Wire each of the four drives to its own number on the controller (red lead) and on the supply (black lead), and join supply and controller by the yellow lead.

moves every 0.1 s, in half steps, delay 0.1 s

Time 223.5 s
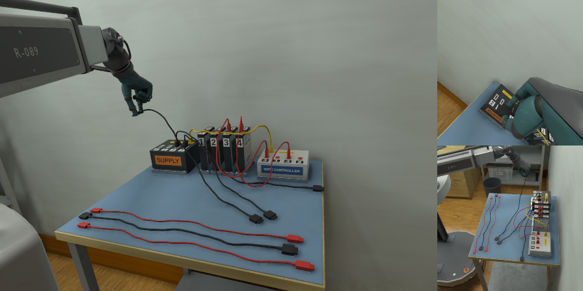C518 R436536464504600497531502595002t514532621i516565623m507533570r492529564l483530557e429488413

R555496589490500467500
R552506583488500467500
R539524567487500464500
R523546547487500464500
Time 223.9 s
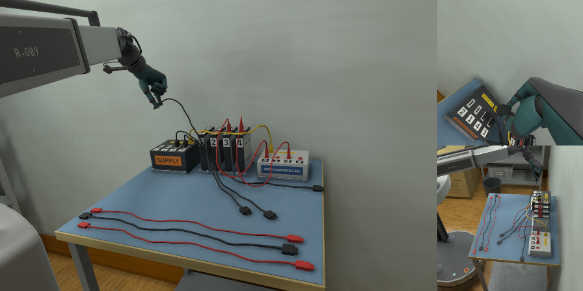C518 R446536480526596489532502595002t514532621i516565623m507533570r492529564l483530557e429487431

R511564524489500465500
R502578510487500464500
R497582503487500464500
R497582501487500464500
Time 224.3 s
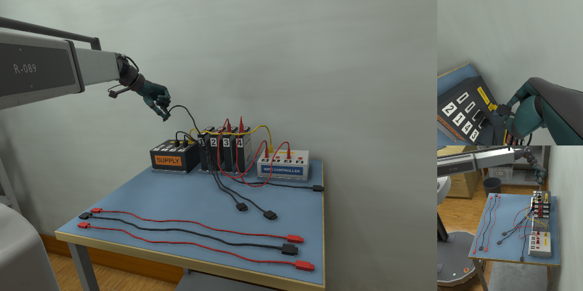C518 R449552485553582479533503594002t514532621i516565623m507533570r492529564l483530557e418507443

R497580501486502466500t504519493i503482496
R497572501487502468500t503517493i502484496
R497556501491500476500t503511496i501491498l500501500
R500538500494500484500t502510497i500492499
